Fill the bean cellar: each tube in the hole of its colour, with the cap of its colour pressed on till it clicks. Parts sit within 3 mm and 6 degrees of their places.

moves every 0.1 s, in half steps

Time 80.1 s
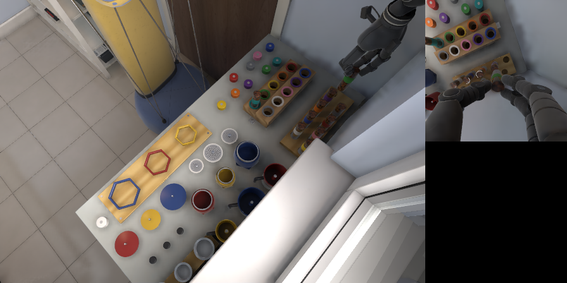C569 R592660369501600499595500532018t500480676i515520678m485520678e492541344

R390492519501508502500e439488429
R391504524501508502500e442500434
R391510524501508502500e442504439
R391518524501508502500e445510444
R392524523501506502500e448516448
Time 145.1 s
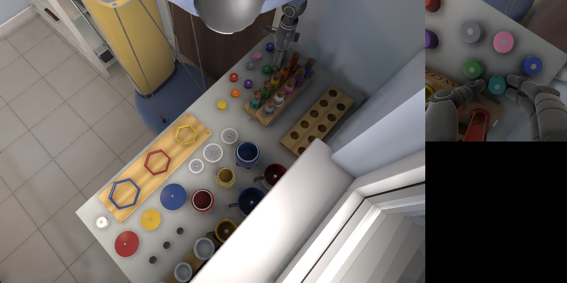C569 R553715421500600500533500594043t500466677i515532678m485532678e497574346

hold
Ri500501500
Rt500501500i500500501m500499500
Rt500505500i500495500m500495500
R499496503500502500500
Rt500505500i500494500m500495500
R499498503500500500500t500505500i500495500m500495500
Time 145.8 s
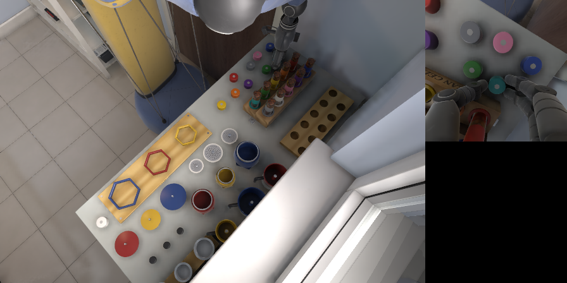C569 R553714421500600500534500594032t500472677i515526678m485526678e497574346

Rt500505500i500495500m500495500
Rt500502500i500495500m500495500
Rt500509497i500493498m500494498
Rt500525490i500482493m500483494
R500486500t500538480i500472487m500473488
R500466500500498500500t500539479i500469486m500470487
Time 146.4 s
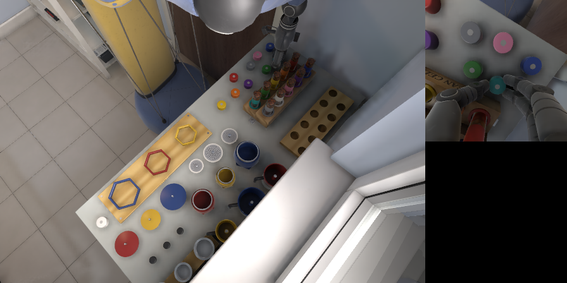C569 R553713421500600500534500594024t500477676i515523678m485523678e497574345

R496442493500496500500t500539479i500468485m500468486
R490420483500494500500t500538480
R481410469500492500500e472430468
R475414454498488501500
R469426441499482503500
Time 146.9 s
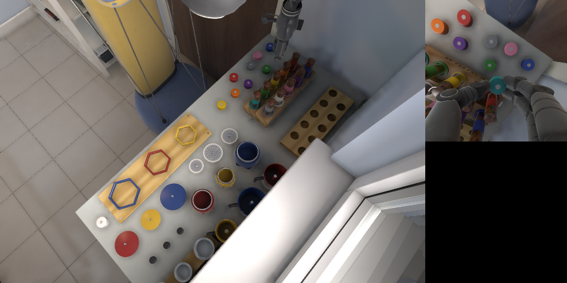C569 R549693414501600500527500596023t500477675i515523678m485523678e490557338

R466438432501480502500
R462454420501478502500e436454443
R457474416499476503500e438464446
R456486415498474501500e434478444
R456496412500474500500e428484443
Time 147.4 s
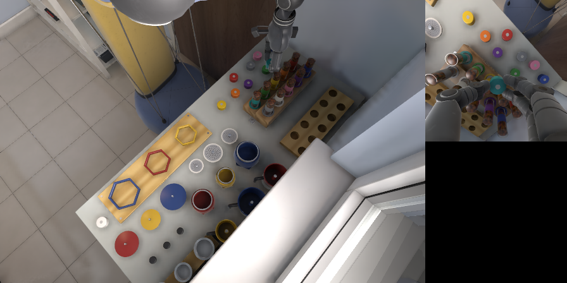C569 R538683392500600500505500600023t500477675i515523678m485523678e472546322

R455500413501474502500e429488447
R456502415499474503500e431490451
R464502428498478501500e446494465
R474504448498486501500e457496472
R485502472498492501500
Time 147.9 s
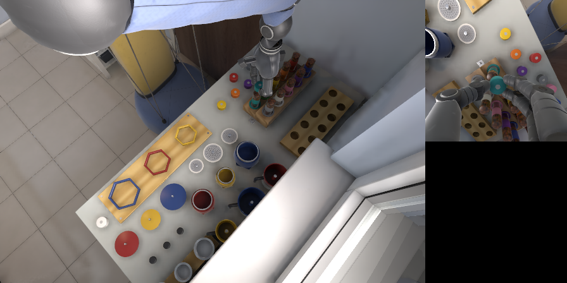C569 R528684370500600500483500599023t500477675i515523678m485523678e456543310

hold
hold
hold
R499498503
R498500501
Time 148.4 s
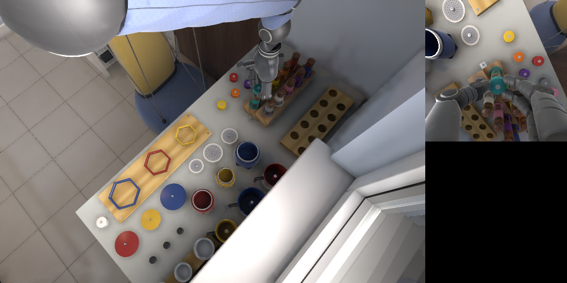C569 R527684369500600500482500598023t500477675i515523678m485523678e455542310

R499504498
R498508497
R499508498
R499508503
R500508504
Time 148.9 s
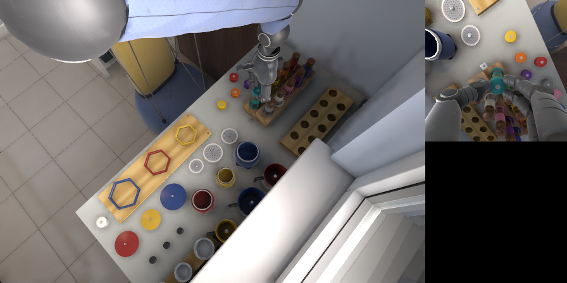C569 R527687368500600500482500598023t500477675i515523678m485523678e455544310

R500508504
R499508503
R499510503
R499510503
R499510503
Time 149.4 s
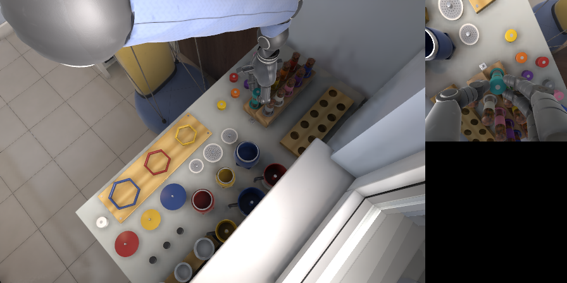C569 R527689368500600500482500598023t500477675i515523678m485523678e456546310

R499514503
R499518503
R498522501
R501498502
R499498503
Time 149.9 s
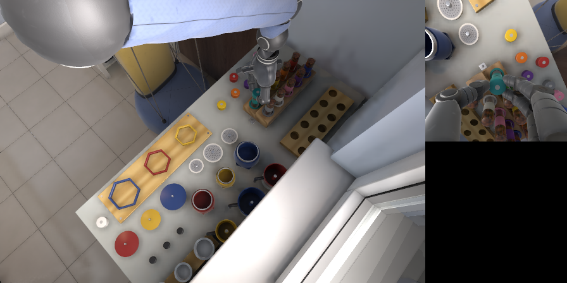C569 R527689368500600500482500598023t500477676i515522677m485523677e455547309

hold
hold
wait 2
R499498503
hold
hold
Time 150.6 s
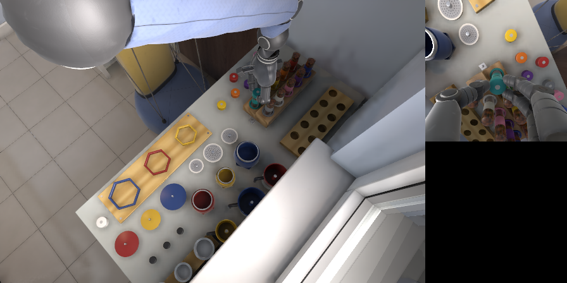C569 R527689368500600500482500598023t500477676i515522677m485523677e456547309

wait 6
Rt500526488i500479492m500479492
R499500503t500506498i500495499m500495499
R499502503499502498500t500499500i500501500m500501500
Rt500498500i500502500m500502500
R498500501500500500500t500498500i500503500m500503500
R501496502t500496500i500505500m500505500
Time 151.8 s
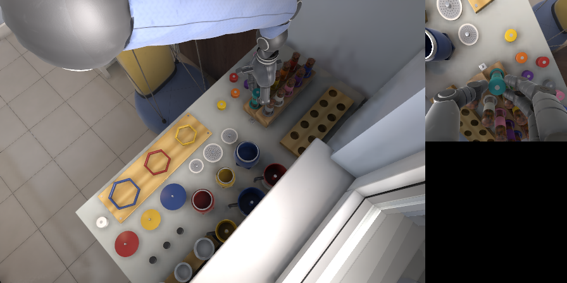C569 R527690368500600500483500598031t500473676i515526677m485526678e455547309

R501478502t500493500i500507500m500507500
R500460504
R503448517500502500500m500503500
R508448533500506500500
R520462560500516500500e534482526
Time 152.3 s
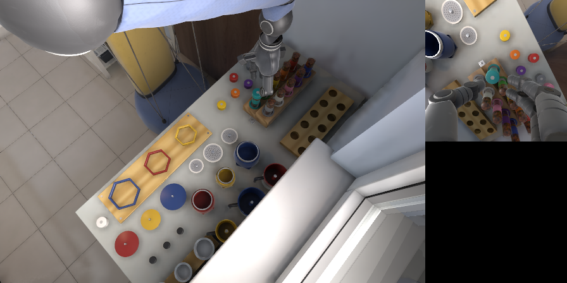C569 R528679372501600500486500599043t500466676i515532677m485532678e455542310

R528482586498524501500t500500501i500500501
R533500597498526501500
R533514597500526500500
R528532590500526500500e565538543
R526546582500524500500e564546545
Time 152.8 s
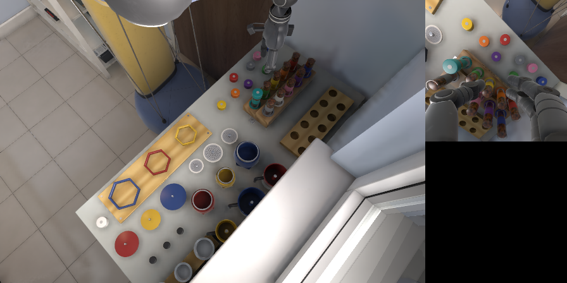C569 R537683397500600500511500599043t500466677i515532678m485532678e473546323

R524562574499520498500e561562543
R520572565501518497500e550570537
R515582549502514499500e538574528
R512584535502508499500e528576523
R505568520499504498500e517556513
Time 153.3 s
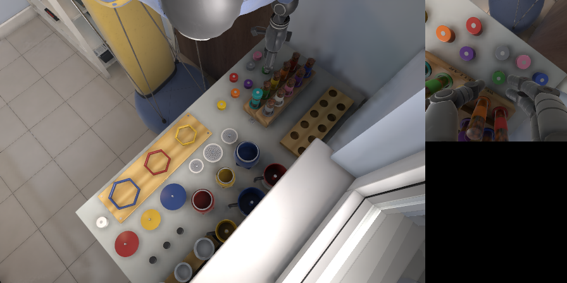C569 R541705411499600500524500597043t500466677i515532678m485532678e487564333

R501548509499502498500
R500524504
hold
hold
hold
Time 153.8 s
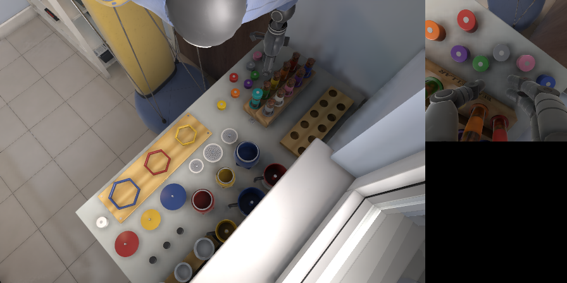C569 R541710412500600500525500597043t500466677i515532678m485532678e489569335

hold
R496496500500514500500
R489494497500530500500
R486496497500534500500
R485498495500534500500
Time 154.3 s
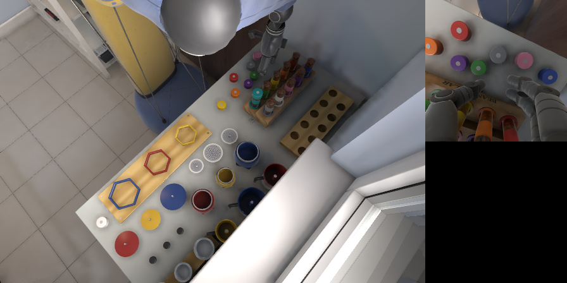C569 R539709411500600500545500590043t500466677i515532678m485532678e486571332

R485496495500536500500e487510487
R488496496499536498500
R489498497499536498500
R486498497500536500500
R485498495500534500500
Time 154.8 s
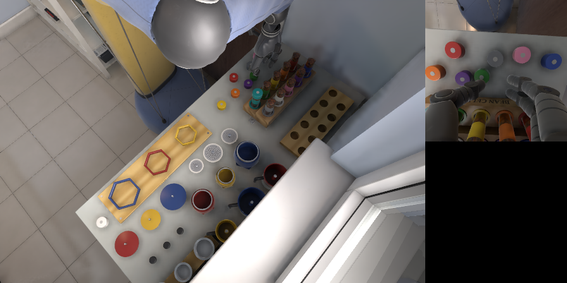C569 R536709409501600500573499569043t500466677i515532678m485532678e482574328

R486498497500534500500
R486498497500536500500e489508490
R486498497498536501500e489510490
R486498497498534501500e489512490
R488498496500534500500
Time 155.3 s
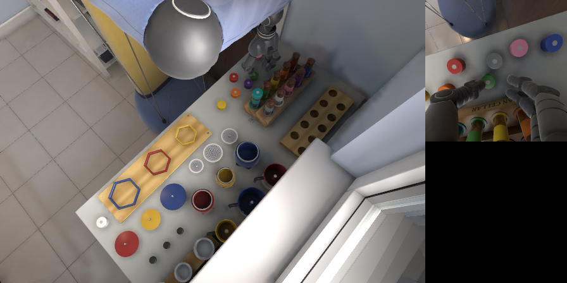C569 R532709407500600500591500541043t500466677i515532678m485532678e479577325

R486500497500536500500
R486498497500536500500
R486502497500534500500
R489500497500530500500
R493498500500518500500
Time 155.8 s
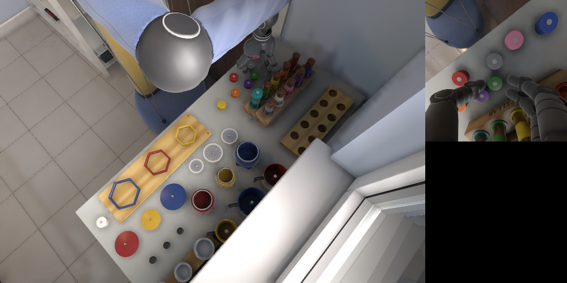C569 R529709405500600500599500511043t500466677i515532678m485532678e475581322

hold
hold
hold
R497514499t500506500i500494500m500496501
R495526499498500501500e502514503
R494524501t500506500i500494500m500495500
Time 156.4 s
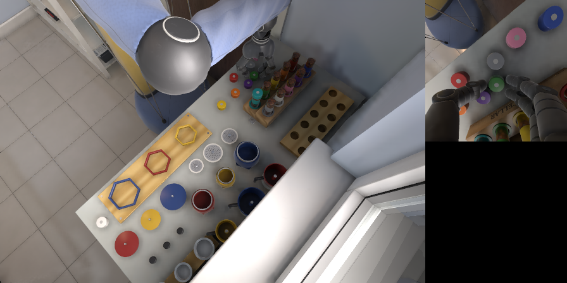C569 R528712405500600500600500510038t500469677i515529678m485530678e475583322

R498512504t500506500i500494500m500494500
R499506503t500506500i500494500m500494500
Rt500501500i500494500m500499500
Rt500508497i500494498m500494498
R499496503t500524490i500483493m500482493
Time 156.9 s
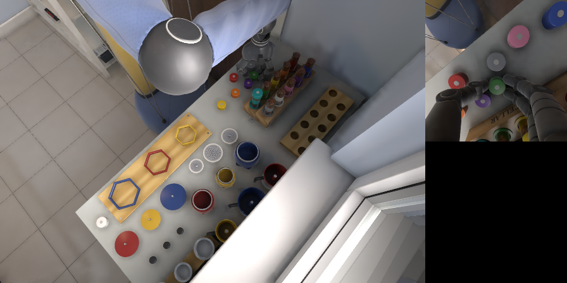C569 R528714405500600500600500510027t500475677i515523679m485526679e475584322

R499478503t500537480i500472487m500471487
R501454502t500540478i500469486m500468486
R501430497500492500500m500468486
R502416492500482500500m500467486
R506426487500472500500e490436487
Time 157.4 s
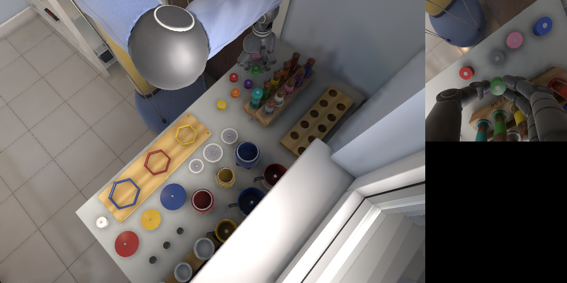C569 R528701404501600500599500516023t500478676i515522678m485525678e474575320

R509446483501466502500
R508460481499464503500
R508468481498462501500
R508472481500462500500
R505478481500464500500
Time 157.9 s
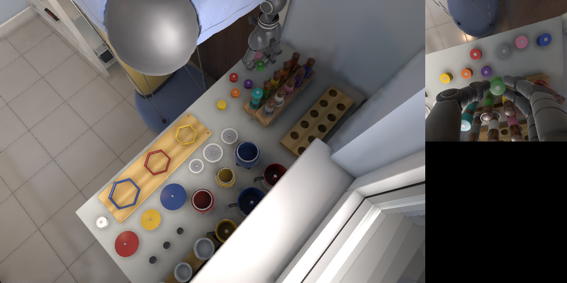C569 R530690398500600500587500549023t500478676i515522678m485525678e471563318

R505482481500464500500e491474496
R508482481498462501500
R509484483500462500500
R509488483501464502500
R507490480501464502500
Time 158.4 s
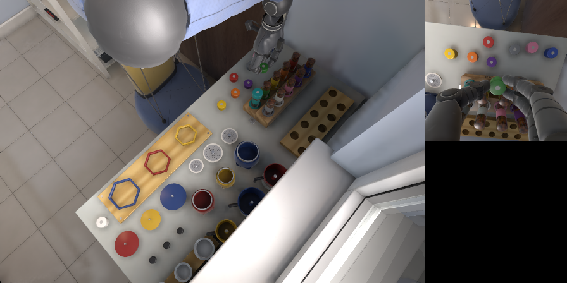C569 R532686392500600500564500577023t500478676i515522678m485525678e468557317

R507490480500464500500
R506492483499464498500
R506494483498462501500e493480497
R508496481498462501500
R509496483500464500500
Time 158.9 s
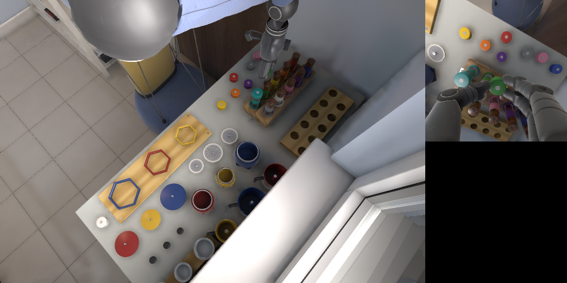C569 R534684386500600500533500595023t500478676i515522678m485525678e467552316

R506498483500464500500
R507498480500464500500
R508498481500464500500e493486497
R509496483500464500500
R507496484500464500500
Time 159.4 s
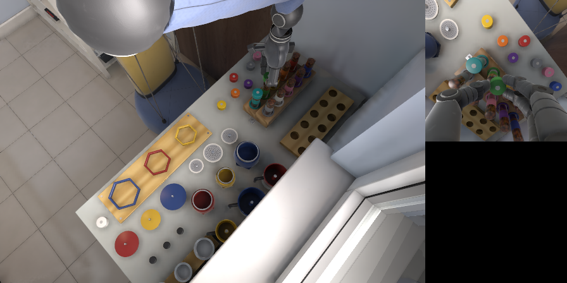C569 R536684380500600500498500600023t500478676i515522678m485525678e465549315

R505498485500466500500
R504498491499480498500
hold
R498498501498500501500
hold
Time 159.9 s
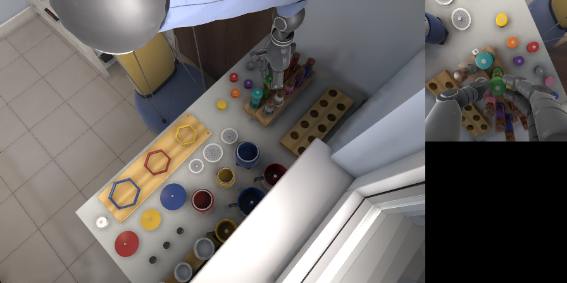C569 R537684378500600500482500598023t500478676i515522678m485525678e464548315

hold
R498502504
R495506503
R495508503
R498508501
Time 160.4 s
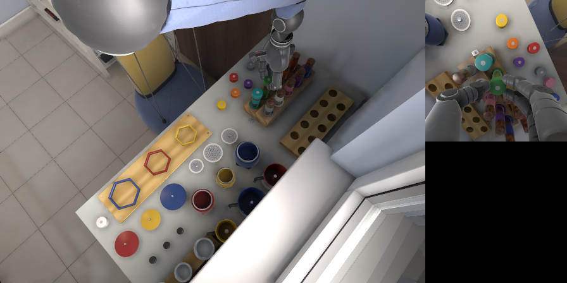C569 R536686378500600500482500598023t500478676i515522678m485525678e464549315

R499508503t500537480i500469486
R499508503
R499510503
R499510503
R499508503
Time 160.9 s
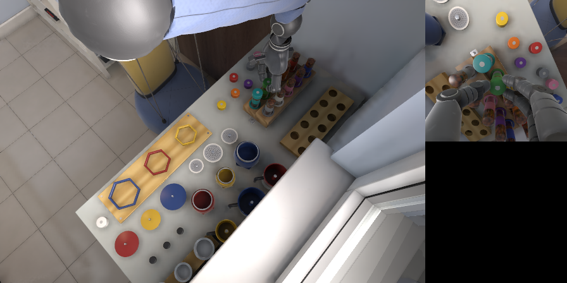C569 R536689378500600500482500598023t500477676i515521678m485525678e465551315

R499508503
R499514503
R499518503
R499522503t500538479i500470486m500468486
R499524503e505514501
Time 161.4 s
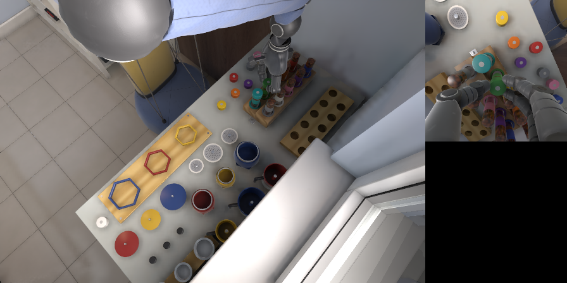C569 R536690378500600500482500598023t500478675i515521677m485525677e465552315

R499498503e500500500
Re495504496
hold
hold
hold
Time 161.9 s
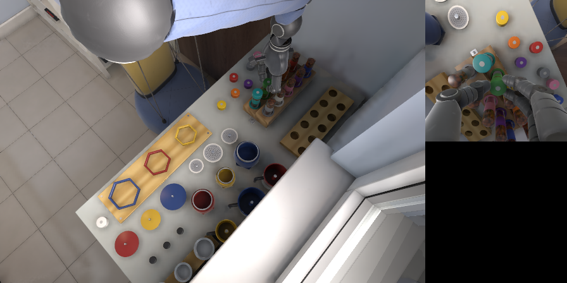C569 R536690378500600500482500598023t500478675i515522677m485525678e465552315

hold
R499498503
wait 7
Rt500531485i500475490m500473490
R499498503500498500500t500512496i500490497m500489497
Rt500499500i500501500m500501500
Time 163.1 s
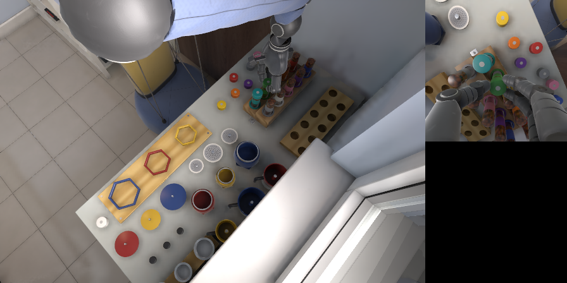C569 R536689378500600500481500598024t500477675i515522678m485526678e465552315

R499500503t500498500i500502500m500502500
Rt500498500i500503500m500503500
R500496504t500497500i500503500m500503500
R500478504t500493500i500507500m500505499
R499458503500502500500t500493501i500507500m500504500
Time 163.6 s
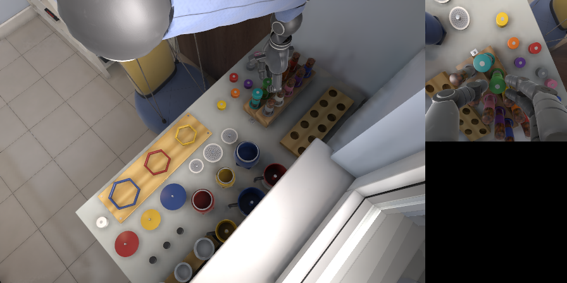C569 R536687378500600500481500598037t500471676i515529678m485531678e465551315

R494438501i500505500m500502500
R481430500
R452444494t500499500e454460478
R422470491t500499500
R406496487
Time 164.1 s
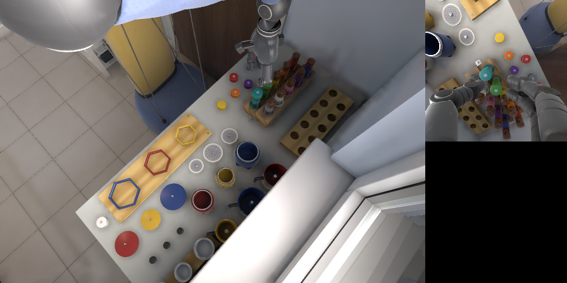C569 R523674376501600500482500598043t500467676i515532678m485533678e454541310

R401518487
R409540489e446528465
R420558492e455538468
R434572495e468554475
R446582495e475564478
